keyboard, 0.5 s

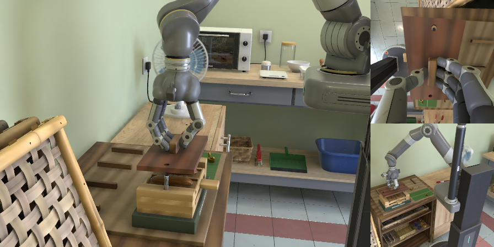R -14 352 1001, 0 100 0, -98 0 18, 14, tips 0 -20 174, 30 18 177, 0 18 177, -30 18 177. Base. Camera 545, 1 30 96, 100 -3 0

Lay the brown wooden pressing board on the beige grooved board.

> d1 f5 x14
